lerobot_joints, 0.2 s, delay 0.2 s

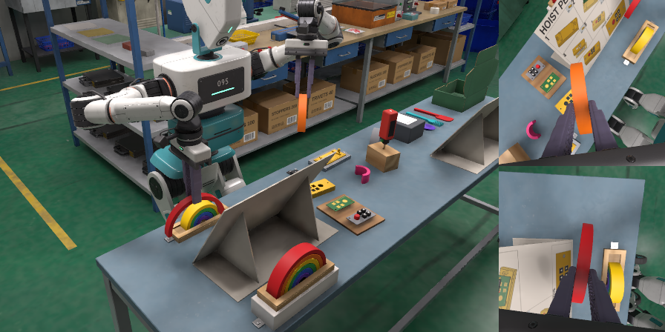R joints 115 60 -101 92 -78 100 -53, 468 -365 198, 0 0 -100, -100 10 0, 22. L joints 120 35 -77 95 115 -100 21, 428 100 357, 18 -21 -96, -74 -67 1, 24. Torso joints 307. Base. Camera 1305 -916 865, -64 58 -50, 67 74 0
{"right_j1.pos": 114.6, "right_j2.pos": 60.4, "right_j3.pos": -100.8, "right_j4.pos": 91.8, "right_j5.pos": -77.7, "right_j6.pos": 100.4, "right_j7.pos": -53.1, "right_grip.pos": 17, "left_j1.pos": 120.1, "left_j2.pos": 34.5, "left_j3.pos": -77.3, "left_j4.pos": 95.5, "left_j5.pos": 114.6, "left_j6.pos": -100.3, "left_j7.pos": 21.2, "left_grip.pos": 19, "t1.pos": 307.0, "forward.pos": 0.0, "left.pos": 0.0, "turn_left.pos": 0.0}

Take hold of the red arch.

{"right_j1.pos": 114.6, "right_j2.pos": 60.5, "right_j3.pos": -100.8, "right_j4.pos": 91.9, "right_j5.pos": -77.7, "right_j6.pos": 100.4, "right_j7.pos": -53.0, "right_grip.pos": 14, "left_j1.pos": 120.1, "left_j2.pos": 20.2, "left_j3.pos": -75.5, "left_j4.pos": 92.3, "left_j5.pos": 115.7, "left_j6.pos": -95.0, "left_j7.pos": 22.4, "left_grip.pos": 13, "t1.pos": 307.7, "forward.pos": 0.2, "left.pos": -0.1, "turn_left.pos": 0.0}
